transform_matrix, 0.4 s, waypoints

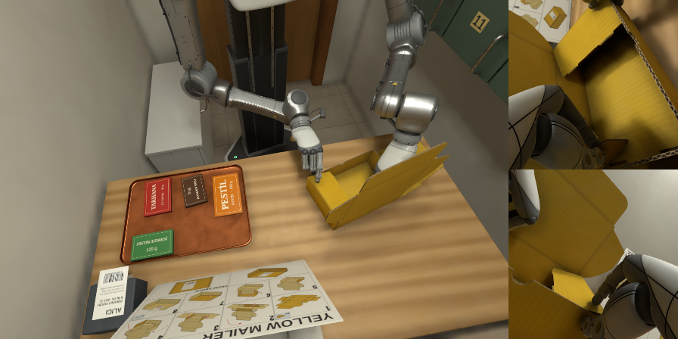R 478 -22 74, 60 -12 -79, 78 -13 61, 5, tips 18 45 133, 15 86 135, 7 47 74, -11 45 65. L 575 181 60, 22 31 -92, -43 88 20, 0, tips 17 -42 133, 18 -55 135, 7 -48 68, -11 -47 60. Base. Camera 807 -281 751, -52 11 -85, 32 94 -7
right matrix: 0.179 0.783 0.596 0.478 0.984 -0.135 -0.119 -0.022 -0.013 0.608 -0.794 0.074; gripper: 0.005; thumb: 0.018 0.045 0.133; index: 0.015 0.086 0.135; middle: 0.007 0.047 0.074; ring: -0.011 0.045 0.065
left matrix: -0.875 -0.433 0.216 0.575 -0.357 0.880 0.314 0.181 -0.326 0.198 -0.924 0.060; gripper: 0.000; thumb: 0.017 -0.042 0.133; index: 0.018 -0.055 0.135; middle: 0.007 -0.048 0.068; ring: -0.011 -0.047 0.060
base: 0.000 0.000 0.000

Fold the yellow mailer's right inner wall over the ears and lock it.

right matrix: 0.178 0.791 0.585 0.479 0.984 -0.135 -0.116 -0.018 -0.013 0.596 -0.803 0.063; gripper: 0.000; thumb: 0.018 0.046 0.132; index: 0.016 0.078 0.135; middle: 0.007 0.047 0.073
left matrix: -0.877 -0.431 0.212 0.575 -0.356 0.880 0.315 0.181 -0.322 0.201 -0.925 0.058; thumb: 0.016 -0.077 0.115; index: 0.024 -0.026 0.119; ring: -0.012 -0.047 0.060
